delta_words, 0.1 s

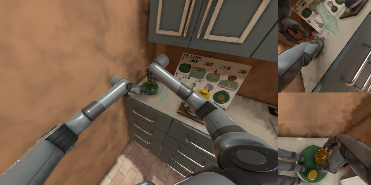R 93 425 634, 2 100 1, -20 -1 98, 50, tips 16 14 124, 27 80 124, 6 81 124, -14 43 57. L -8 505 513, 9 99 7, -83 12 -55, 30, tips 58 -103 74, 34 -145 95, 6 -154 100, -22 -143 98. Base. Head -17 41. Camera 530, 0 66 75, 100 0 0

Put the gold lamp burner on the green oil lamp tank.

R away 1 tipaway 0 close 15t503525495i500487498m499488498r500500500 L left 4 down 14 near 3 tipnear 3 tipleft 3 close 15t500500500i500501501m500522520r500503503 B500500500
